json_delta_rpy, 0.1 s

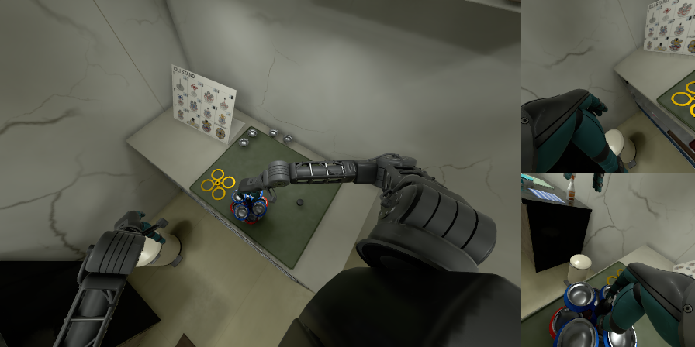R 396 -197 964, -8 16 -98, 90 43 0, 17, tips 15 24 124, 15 69 126, 7 43 70, -10 41 61. L 527 102 1107, 0 0 -100, -100 0 0, 96, tips 15 12 123, 21 -106 124, 4 -106 125, -13 -107 122. Base. Camera 201 -48 1673, 29 -35 -89, -76 -65 0

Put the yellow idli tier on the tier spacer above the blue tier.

{"right": {"position": {"x": 2.3, "y": -2.8, "z": 6.0}, "grip": 0.21}}
